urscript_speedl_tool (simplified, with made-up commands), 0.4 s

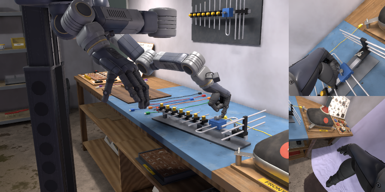R -57 189 712, 0 100 1, 91 1 -42, 96, tips 15 -12 123, 21 106 124, 4 106 125, -13 107 122, -28 104 102. L 282 354 1067, 0 100 0, -93 0 -37, 0, tips 21 -44 80, 16 -57 127, 6 -44 75, -10 -40 66, -23 -39 59. Base. Camera 452, -1 24 97, 100 4 0

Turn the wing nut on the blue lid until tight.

right: speedl(in_tool([0.000, -0.002, -0.001, 0.00, 0.00, 0.00]), a=5)
right: rq_move(0)
right: set_thumb([0.000, 0.000, 0.000])
right: set_index([0.000, 0.000, 0.000])
right: set_middle([0.000, 0.000, 0.000])
right: set_ring([0.000, 0.000, 0.000])
right: set_little([0.000, 0.000, 0.000])
left: speedl(in_tool([-0.017, 0.016, -0.023, 0.00, 0.00, 0.00]), a=5)
left: rq_move(255)
left: set_thumb([0.000, 0.000, 0.000])
left: set_index([0.002, 0.011, -0.002])
left: set_middle([0.000, 0.000, 0.000])
left: set_ring([0.000, 0.000, 0.000])
left: set_little([0.000, 0.000, 0.000])
set_base([0.000, 0.000, 0.000])
